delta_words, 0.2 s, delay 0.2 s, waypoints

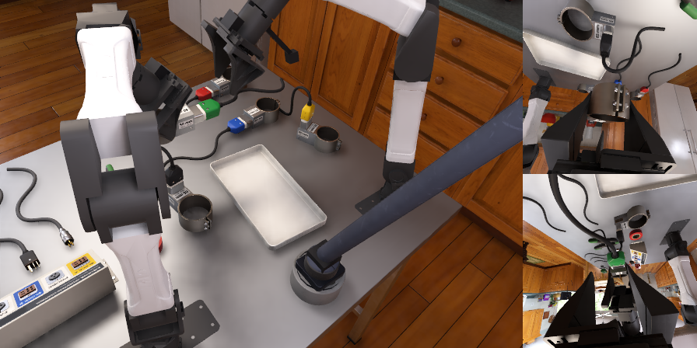R -31 481 699, -58 75 -32, 55 7 -83, 56. L -152 533 608, 41 80 44, -70 -3 71, 56. Camera 1533, 5 73 68, 100 -7 0

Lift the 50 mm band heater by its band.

R right 1 near 3 tipnear 1 ccw 1 L close 10
